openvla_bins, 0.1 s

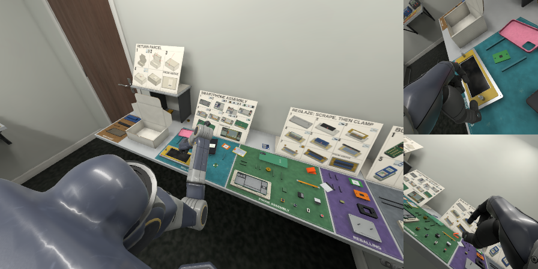R 472 349 343, 2 -9 100, 2 -100 -9, 9, tips 15 30 125, 16 63 125, 6 44 74, -10 40 66, -21 39 60. L -68 99 775, 10 69 72, 90 25 -36, 25, tips 16 -19 107, 17 -75 107, 7 -43 74, -10 -40 66, -21 -39 60. Base. Head 40 40. Camera 663, 0 -76 -65

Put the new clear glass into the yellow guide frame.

128 128 128 128 128 128 22 128 128 128 128 128 128 128 128 128 128 128 128 128 128 128 128 127 127 128 128 128 67 128 128 128 128 128 128 128 128 128 128 128 128 128 128 128 128 128 128 128 128
